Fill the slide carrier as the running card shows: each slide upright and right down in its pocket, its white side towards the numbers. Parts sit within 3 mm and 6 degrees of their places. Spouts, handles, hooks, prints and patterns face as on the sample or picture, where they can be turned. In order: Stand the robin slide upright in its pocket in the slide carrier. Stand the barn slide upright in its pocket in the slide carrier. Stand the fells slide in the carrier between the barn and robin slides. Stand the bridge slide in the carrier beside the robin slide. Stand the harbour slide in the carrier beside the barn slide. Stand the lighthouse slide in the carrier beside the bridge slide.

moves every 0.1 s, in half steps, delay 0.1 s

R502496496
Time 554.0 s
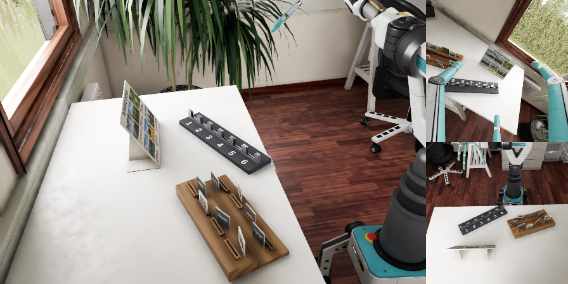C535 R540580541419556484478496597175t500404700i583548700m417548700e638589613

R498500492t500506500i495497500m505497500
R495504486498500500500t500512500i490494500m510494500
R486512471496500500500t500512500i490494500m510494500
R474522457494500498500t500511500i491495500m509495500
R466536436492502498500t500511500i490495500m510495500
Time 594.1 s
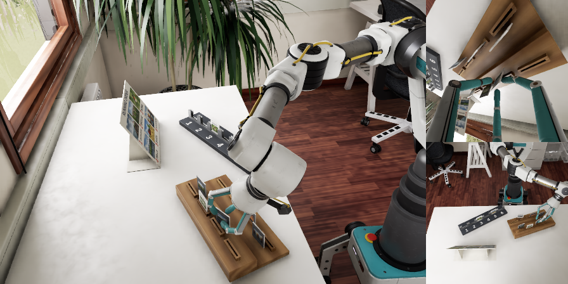C535 R501665413461582541428500431021t500483700i515508700m485508699e558592467

Rt500505500i495497500m504498500
Rt500505500i495497500m504498500
Rt500505500i495497500m504498500
Rt500505500i495497500m504498500
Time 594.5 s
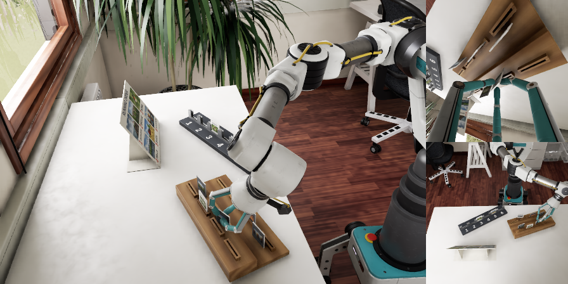C535 R501665413461582541428500431010t500489700i509505700m490506700e558592467

Rt500505500i495497500m504497500
Rt500501500i499499500m504497500
Rm505497499
Rt500500499m506496499
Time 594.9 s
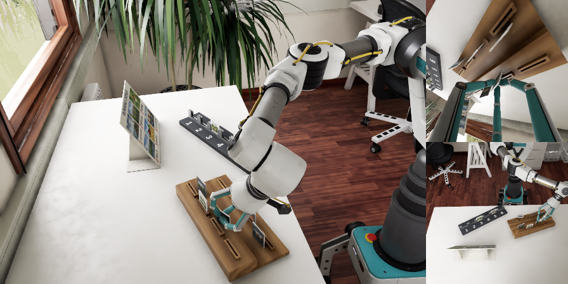C535 R501665413461582541428500431004t500491700i507504700m493505700e558592467

Rt500507498i492496497m506496498
Rt500512496i486492494m510494495
Rt500516494i482490492m515491492
Rt500514495m515490492
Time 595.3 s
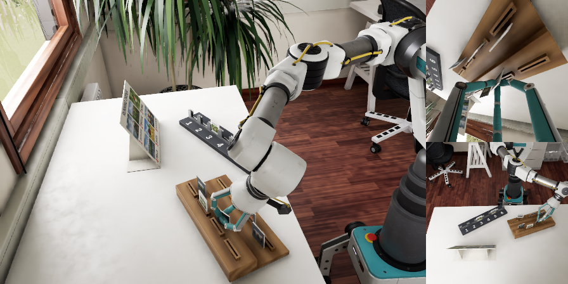C535 R501665413461582541428500431000t500492700i505504700m495504700e558592467

hold
Ri484489492m513491493
hold
hold
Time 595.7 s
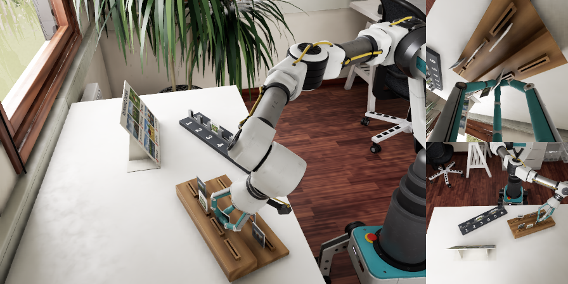C535 R501665413461582541428500431000t500493699i505503699m496504699e558592467

R504490504496502504500
R503480510492506508500
R503462518483514511500
R504448528477522515500
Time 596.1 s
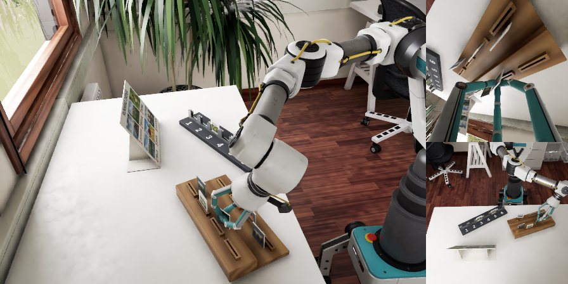C535 R501664414460583540426497432000t500493699i504503699m496504699e557591469

R504444536471528516500
R503448546469530518500
R505464550467532516500
R505480552465532514500
